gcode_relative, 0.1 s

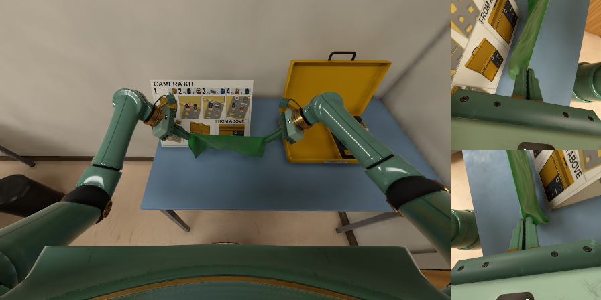R 502 -163 172, 5 60 -80, 100 -9 -1, 2. L 511 147 178, 5 -62 -79, -100 -9 0, 2. Base. Head 0 56. Camera 110 0 675, 56 0 -83, 0 -100 0

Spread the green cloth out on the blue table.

T1 G91 G1 X-14.2 Y1.0 Z-12.4 A-2.2 B0.2 C-0.3 S3.1
T2 G91 G1 X-13.9 Y0.7 Z-14.1 A2.1 B0.5 C0.2 S3.2
